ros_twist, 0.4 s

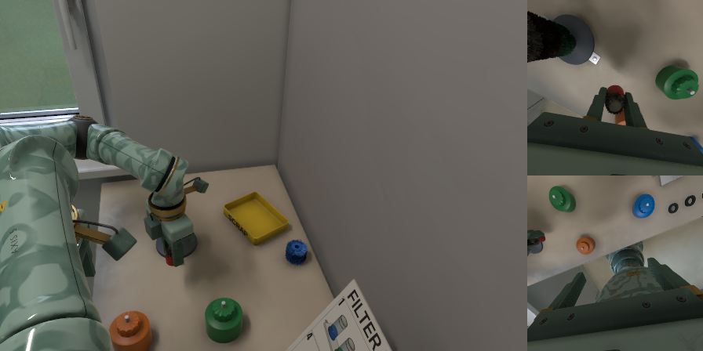R 281 47 301, 0 0 -100, 0 -100 0, 110. L 369 307 107, -1 0 -100, 54 -84 0, 31. Base. Camera 478 -309 786, 9 79 -61, 100 -8 5

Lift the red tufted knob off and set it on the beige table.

right_twist: {linear: {x: 0.000, y: 0.000, z: 0.000}, angular: {x: 0.00, y: 0.00, z: 0.00}}
right_gripper: {position: 0.110}
left_twist: {linear: {x: 0.000, y: 0.000, z: -0.171}, angular: {x: -0.02, y: 0.00, z: 0.00}}
left_gripper: {position: 0.000}
cmd_vel: {linear: {x: 0.000, y: 0.000}, angular: {z: 0.000}}
